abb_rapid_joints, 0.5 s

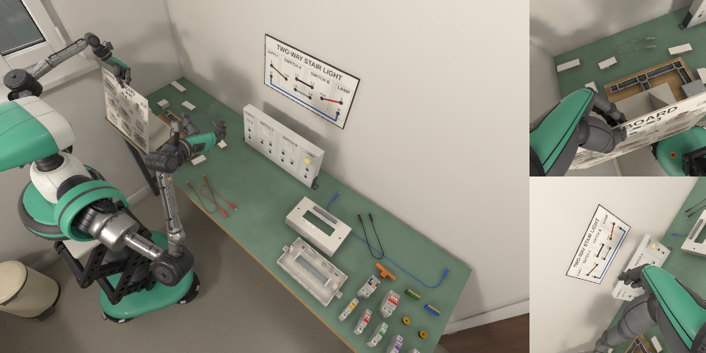R joints 42 71 22 121 84 -81 122, 426 -312 557, 62 78 -9, 70 -60 -38, 96, tips 15 -12 123, 21 106 124, 4 106 125, -13 107 122, -28 104 102. L joints -40 109 55 80 116 -86 20, 471 401 300, -39 -36 -85, -90 -4 43, 0, tips 15 -38 124, 24 -51 125, 6 -52 125, -10 -43 56, -22 -42 51. Torso joints 292. Base. Camera 70 -881 1146, 45 39 -80, 68 -73 2
T_ROB_R: MoveAbsJ [41.9,71.4,22.5,121.5,84.2,-81.3,121.9], vmax, fine, tool0;
T_ROB_R: g_MoveTo 96.0;
T_ROB_R: Set_thumb [14.9,-12.0,123.1];
T_ROB_R: Set_index [21.1,105.6,124.2];
T_ROB_R: Set_middle [3.9,106.3,125.3];
T_ROB_R: Set_ring [-12.5,106.7,121.6];
T_ROB_R: Set_little [-28.1,104.4,102.2];
T_ROB_L: MoveAbsJ [-40.0,109.3,55.5,80.4,115.8,-85.8,20.3], vmax, fine, tool0;
T_ROB_L: g_MoveTo 0.0;
T_ROB_L: Set_thumb [14.9,-38.4,123.6];
T_ROB_L: Set_index [24.2,-50.6,125.2];
T_ROB_L: Set_middle [6.0,-52.0,125.2];
T_ROB_L: Set_ring [-10.1,-43.1,55.8];
T_ROB_L: Set_little [-21.9,-41.7,50.6];
Set_torso [291.5];
Set_base [0.0,0.0,0.0];

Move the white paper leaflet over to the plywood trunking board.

T_ROB_R: MoveAbsJ [41.9,71.4,22.5,121.5,84.3,-81.3,121.8], vmax, fine, tool0;
T_ROB_L: MoveAbsJ [-47.8,118.0,57.3,68.8,119.8,-88.3,17.1], vmax, fine, tool0;
T_ROB_L: Set_thumb [18.4,-57.3,115.8];
T_ROB_L: Set_index [21.2,-41.6,122.2];
T_ROB_L: Set_middle [5.0,-42.0,120.2];
T_ROB_L: Set_ring [-10.4,-42.5,56.0];
T_ROB_L: Set_little [-21.5,-41.7,50.5];
